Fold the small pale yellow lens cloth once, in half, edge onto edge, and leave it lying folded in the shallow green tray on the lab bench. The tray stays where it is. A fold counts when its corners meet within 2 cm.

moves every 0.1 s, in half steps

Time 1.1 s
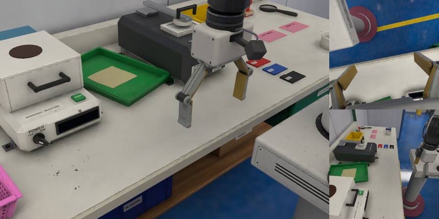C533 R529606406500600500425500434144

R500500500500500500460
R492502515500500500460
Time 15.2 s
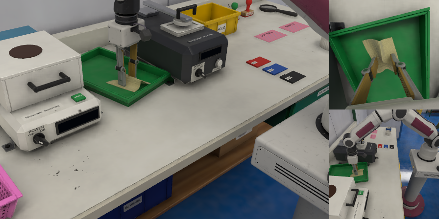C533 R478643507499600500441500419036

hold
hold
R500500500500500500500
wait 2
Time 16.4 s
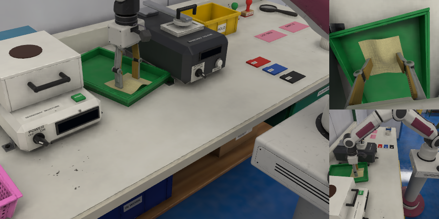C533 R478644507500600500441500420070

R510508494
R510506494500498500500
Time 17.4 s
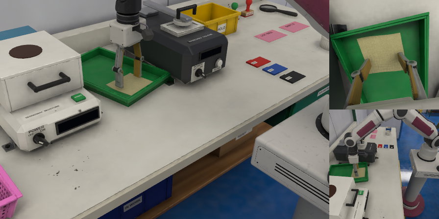C533 R479642507499600501442500418074

R485494511
R490496508501500502500
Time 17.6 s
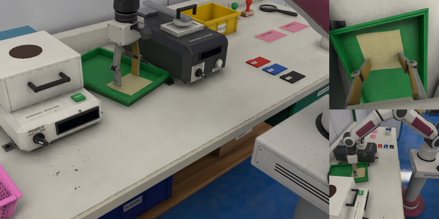C533 R477642508499600501443500418074

hold
hold
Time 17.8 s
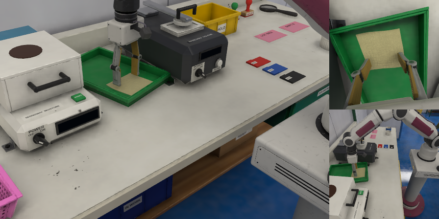C533 R477642508498600501443500418074

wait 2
R500504500
R498508500499500498500
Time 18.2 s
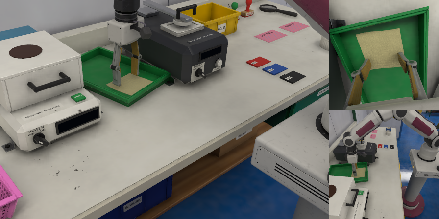C533 R477642508498600501443500418074

R498512500
R498512500
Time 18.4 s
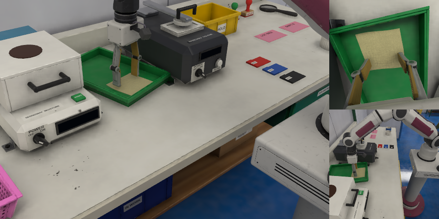C533 R477642508499600501443500418074

R498512500
R500514500500498498500
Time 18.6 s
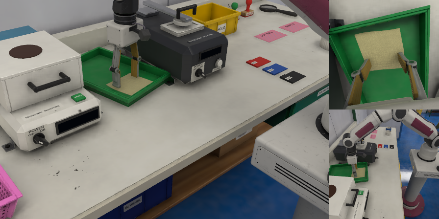C533 R477643508499600501443500418074

R498514500
R500500500500500500500
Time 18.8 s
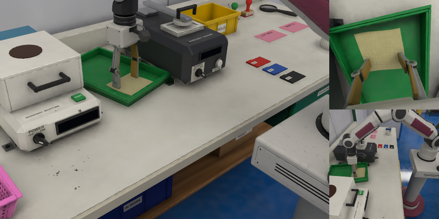C533 R476644508499600501443500418074

hold
hold
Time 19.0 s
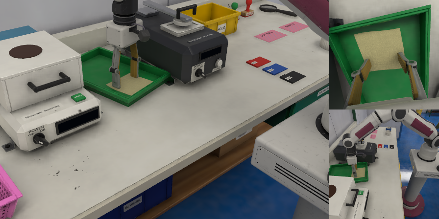C533 R476644508499600501443500418074

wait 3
R500504500500500500495
R500506500500500500490
R500506500500502500500
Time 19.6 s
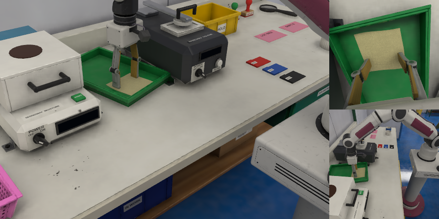C533 R476644508499600501443500418074

R500506500500502500490
hold
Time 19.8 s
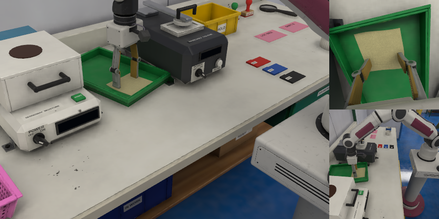C533 R476644508499600501442500418065

R502506500500502500490
hold
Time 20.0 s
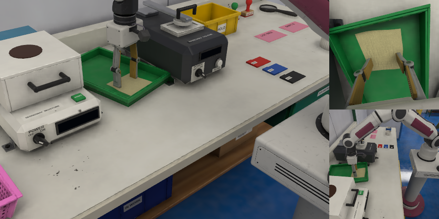C533 R476644508499600501442500419064

R502506500500502500490
hold
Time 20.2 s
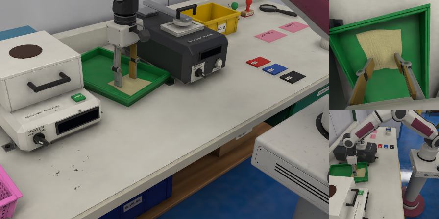C533 R476643508499600501442500419055

R500506498500502500490
hold
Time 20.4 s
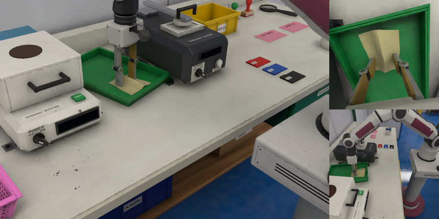C533 R477643508499600501441500419046

R500508498500502500493
hold
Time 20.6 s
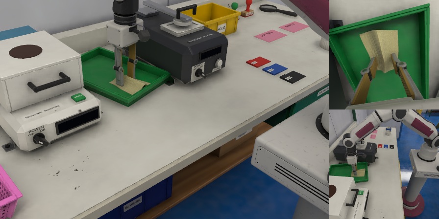C533 R476643508498600501441500419039

R500508500498500500497
hold
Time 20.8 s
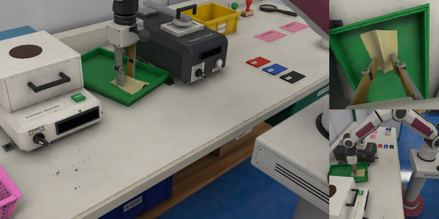C533 R476643508499600501441500419036

hold
R500508498500502500500
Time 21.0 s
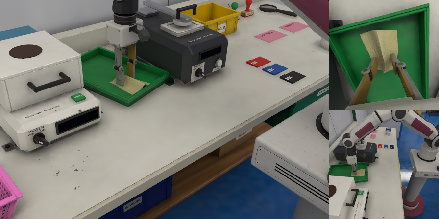C533 R476643508499600500441500419036

hold
hold
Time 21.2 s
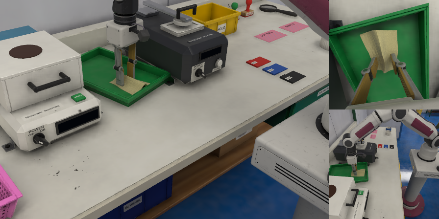C533 R476643508499600501440500420036

hold
R500506500500500500490
R502506500500500500490
R502506500500500500490
R500508500
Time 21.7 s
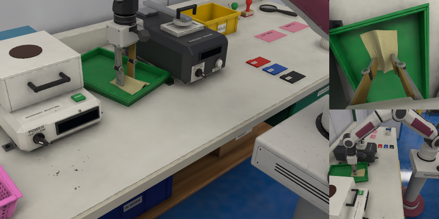C533 R476643508498600501440500420036

R500510500498502500500
R500510500498502500490
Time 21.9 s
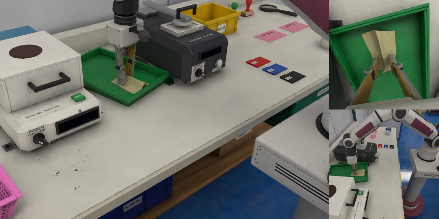C533 R476644508499600501440500420026

R500510498500502500490
R500510498500502500490
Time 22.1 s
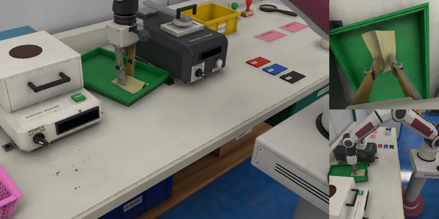C533 R476644508499600501440500420026

R500510498500502500490
R500508498
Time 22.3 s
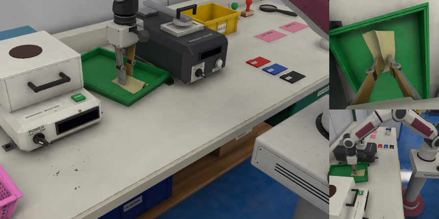C533 R476644508499600501439500421016

R500492500505496497492
R500476498509494496492
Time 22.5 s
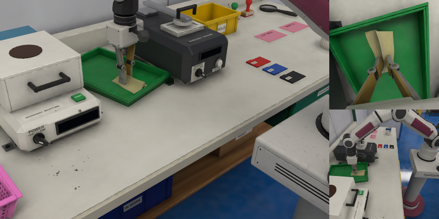C533 R477644508499600501439500421007

R500452500518492494495
R503438503526496494500
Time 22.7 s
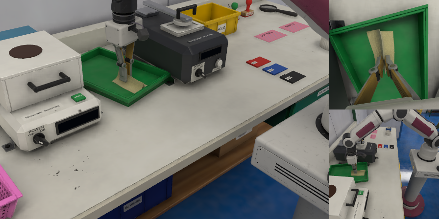C533 R477641508500600505441504419007

R507436514531496493500
R510444525533498494500
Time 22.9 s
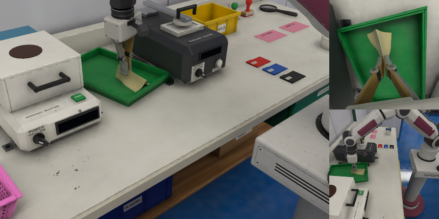C533 R477635508502599513442512419002

R513460536529498491500
R513478538525498490500
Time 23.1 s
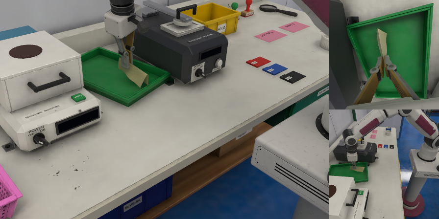C533 R478631511503598522443520420002

R511490530
R506498516509500496500
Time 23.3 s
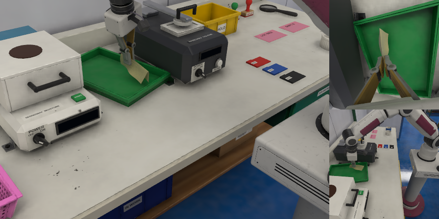C533 R479630514506596527444526421002

R503500505504500499500
hold
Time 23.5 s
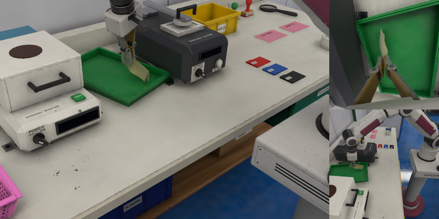C533 R479630514506596529444527422002

R500500500
hold
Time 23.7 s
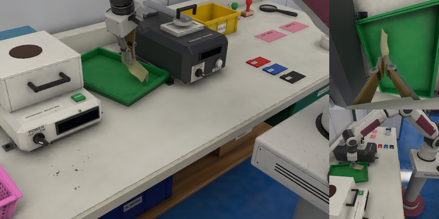C533 R479630514506595529444528422002

hold
hold
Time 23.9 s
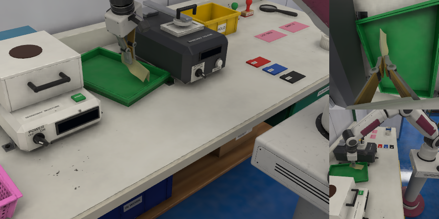C533 R479630514506595529444528422002

hold
hold
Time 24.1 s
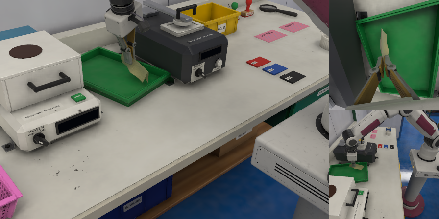C533 R479630514506595529444528422002

hold
hold
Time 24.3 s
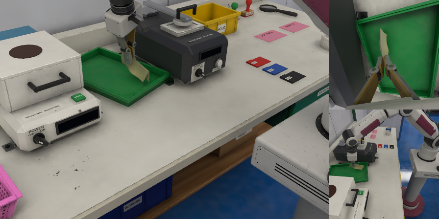C533 R479630514506595529444528422002

hold
hold
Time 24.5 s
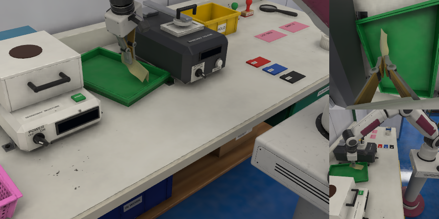C533 R479630514506595529444528422002

hold
hold
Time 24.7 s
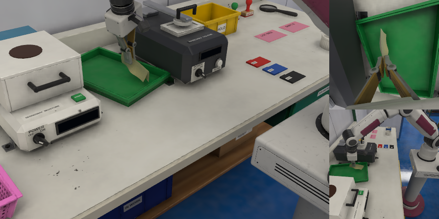C533 R479630514506595529444528422002

R508498510502500499500
R513496520507500498500
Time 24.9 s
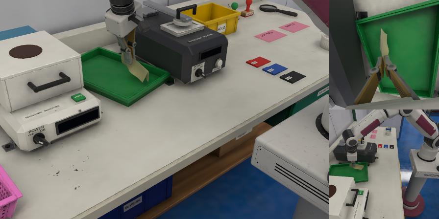C533 R479630515507595529444528422002

R516498525509500496500
R512500518509500496500
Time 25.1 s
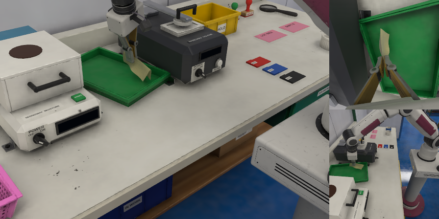C533 R481630517507595531445530422002

R501506502
R491512485
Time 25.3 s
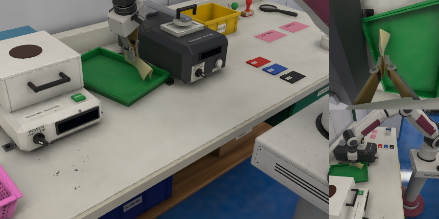C533 R482630518508594533445532423002

R480518472
R474522464
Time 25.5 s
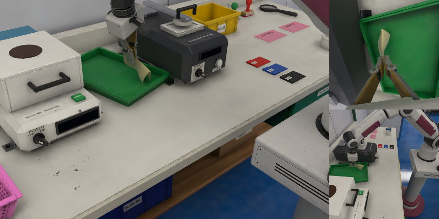C533 R480631516509594534445533423002

R473524462
R473526462
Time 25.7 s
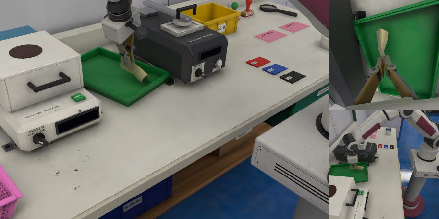C533 R478633513509594534445533423002

R475528462
R473528462
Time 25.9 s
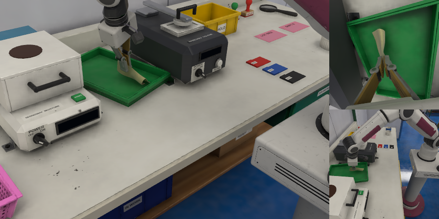C533 R476636510509594534445533423002

R474528464
R474526464
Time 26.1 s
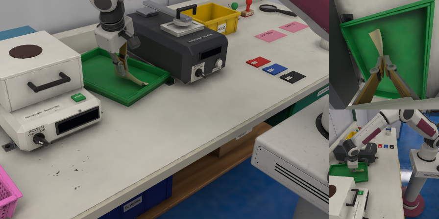C533 R474638507509594534445533423002

R475524467500500502500
R479520470497500503500
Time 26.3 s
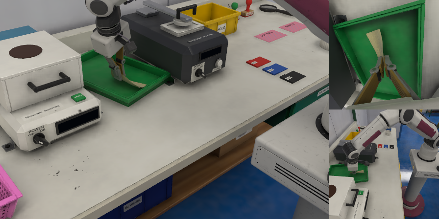C533 R472640504509594534445533423002

R482516473495500503500
R487510480493500502500
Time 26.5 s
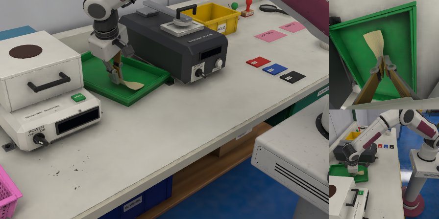C533 R470641502508594533444531423002

hold
hold
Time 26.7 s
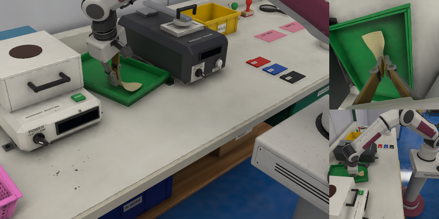C533 R469642500507595532444530423002

R498502500
R500502500
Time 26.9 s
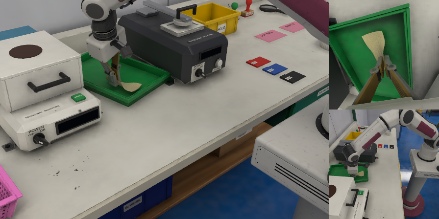C533 R469642500507595531444529422002

hold
hold
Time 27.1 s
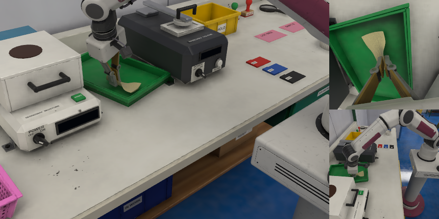C533 R469642500507595531444529422002

hold
hold
R500500500500500500511
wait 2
